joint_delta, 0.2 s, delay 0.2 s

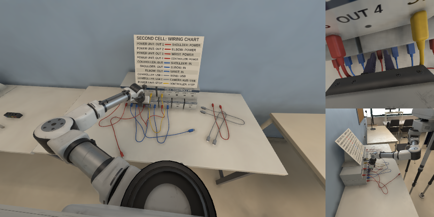R joints -73 92 103 102 -77 -58 -34, 788 198 40, 38 1 -93, 1 -100 0, 23. Torso joints 645. Base. Head 5 49. Camera 248 7 633, 66 6 -75, 9 -100 0

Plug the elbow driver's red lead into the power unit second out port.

R491505496512498496498500 B500500500 E500500
